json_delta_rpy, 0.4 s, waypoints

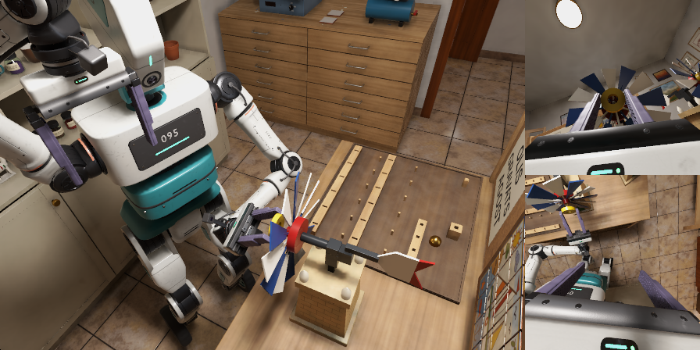R 331 -171 516, 0 0 -100, 0 -100 0, 128. L 478 40 268, 71 8 70, 36 -90 -26, 57. Base. Camera 859 -261 888, -58 44 -69, 66 75 -8

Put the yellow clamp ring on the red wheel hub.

{"right": {"position": {"x": -0.2, "y": -0.3, "z": 0.0}}, "left": {"position": {"x": 2.2, "y": 0.3, "z": -0.7}, "rotation": {"roll": -0.1, "pitch": 0.2, "yaw": -0.1}, "grip": 0.37}}
